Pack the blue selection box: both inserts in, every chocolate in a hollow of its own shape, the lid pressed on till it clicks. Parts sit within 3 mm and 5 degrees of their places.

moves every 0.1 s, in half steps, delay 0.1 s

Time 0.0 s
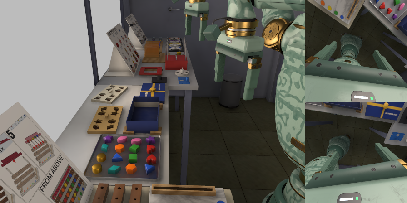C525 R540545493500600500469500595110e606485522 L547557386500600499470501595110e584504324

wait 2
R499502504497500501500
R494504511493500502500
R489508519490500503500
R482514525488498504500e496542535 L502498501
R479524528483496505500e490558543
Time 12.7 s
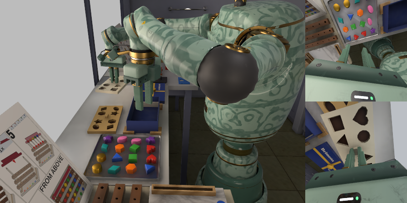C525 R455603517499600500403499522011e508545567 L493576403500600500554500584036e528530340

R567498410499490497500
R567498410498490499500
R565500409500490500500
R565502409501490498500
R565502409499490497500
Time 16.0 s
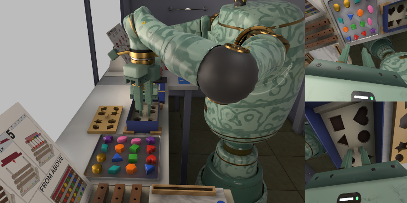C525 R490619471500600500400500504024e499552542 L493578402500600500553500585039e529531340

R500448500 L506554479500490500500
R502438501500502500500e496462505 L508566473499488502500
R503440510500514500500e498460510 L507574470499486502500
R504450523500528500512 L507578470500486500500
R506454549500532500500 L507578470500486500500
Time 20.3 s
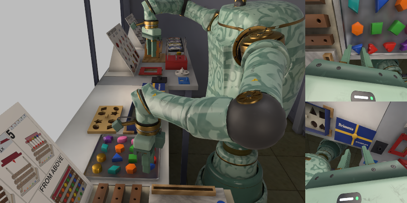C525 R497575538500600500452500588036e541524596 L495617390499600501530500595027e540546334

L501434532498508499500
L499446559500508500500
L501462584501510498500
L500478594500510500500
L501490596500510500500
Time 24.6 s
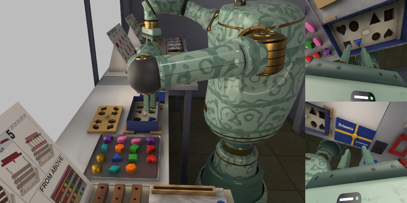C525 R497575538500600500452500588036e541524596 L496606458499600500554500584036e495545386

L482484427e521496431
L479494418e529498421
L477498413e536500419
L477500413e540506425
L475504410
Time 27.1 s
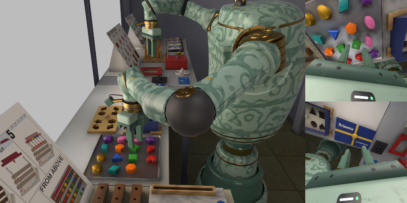C525 R497575538500600500452500588036e541524596 L484618415500600500553500585036e517554351

L500518500
L502510501
L502502501
hold
L500500500500500500489
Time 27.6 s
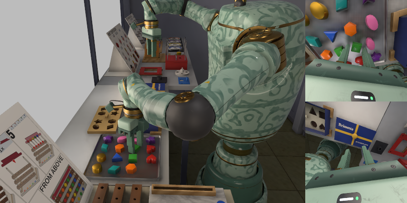C525 R497575538500600500452500588036e541524596 L484622415500600500553500585036e517555351

hold
hold
hold
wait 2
L500490500
L500482500
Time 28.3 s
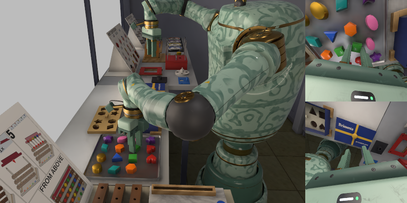C525 R497575538500600500452500588036e541524596 L484621415500600500553500585026e517555351

L503472499
L504464501500498500500
L506448513500488500500
L511436529500478500500
L521444554500474500500
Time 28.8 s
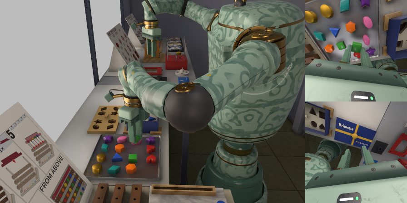C525 R497575538500600500452500588036e541524596 L485609418499600500546500589026e514548352

L527462576500472500500
L532478588501470498500
L533492591501470498500
L532502588500472500500
L529510583500472500500e462502575
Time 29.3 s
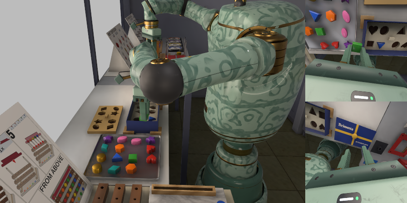C525 R497575538500600500452500588036e541524596 L493604441499600499520501598026e501542370

L523518564503476499500
L516526542503484499500
L510538521502492501500
L504546506
L500540500
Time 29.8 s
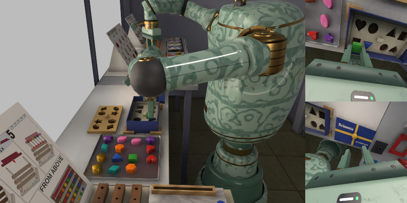C525 R497575538500600500452500588036e541524596 L497613452500600500506500600026e497547380

L499526497500500500500
L501514498
hold
hold
hold
L500504500
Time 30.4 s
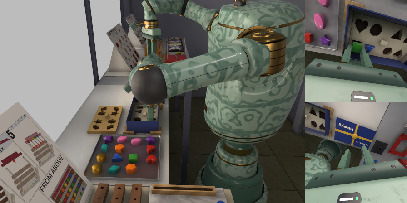C525 R497575538500600500452500588036e541524596 L497617451500600500506500600026e497550380

L502510501
L502510501500498500500
L500506500
L500506500
L502510501
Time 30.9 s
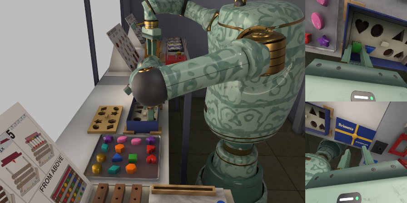C525 R497575538500600500452500588036e541524596 L497619452500600500505500600026e498552380

L503510499
L501508498500500500503
hold
hold
hold
L500482500
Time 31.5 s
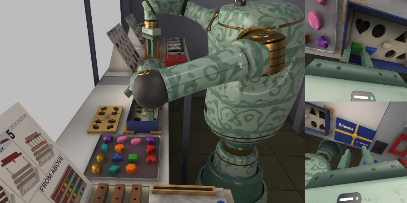C525 R497575538500600500452500588036e541524596 L497621451500600500505500600029e498553380

L500464500
L502448501
L503440499500504500500
L502446490500514500500e502474488
L501460475500526500510e510484474
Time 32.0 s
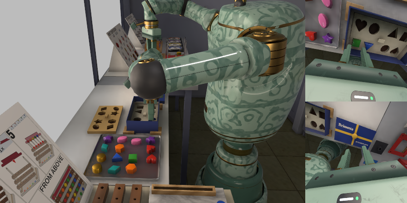C525 R497575538500600500452500588036e541524596 L497609451500600500508500600029e497544378

L500474449500532500500e520492450
L498484425500534500500
L499494410500534500500
L498498406498532499500
L498502406498532499500
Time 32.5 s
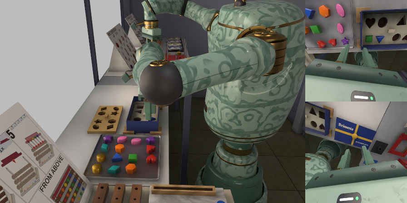C525 R497575538500600500452500588036e541524596 L497604433500600501538499593039e508544359

L498504408498532499500
L498512408498532499500
L499524410497532501500
L499538427497532501500
L498546446500534500500
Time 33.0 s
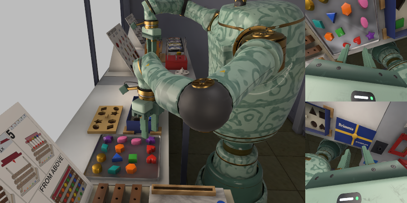C525 R497575538500600500452500588036e541524596 L496608408500600500564500576039e527548341

L500542470500532500500
L500534487497530501500
L501520496497518501500
L500504500500506500500
hold
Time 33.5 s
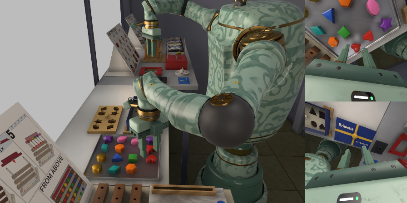C525 R497575538500600500452500588036e541524596 L496617403500600500581500559039e530551339

hold
L500510500500498500500
L500522500
L500522500500498500500
L500518500
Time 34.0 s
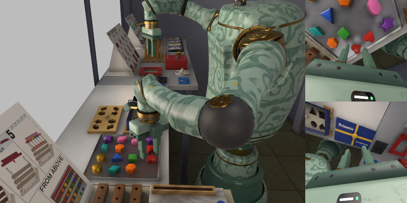C525 R497575538500600500452500588036e541524596 L496620403500600500581500559039e530553340

hold
L500502500
hold
L502500501500500500489
hold
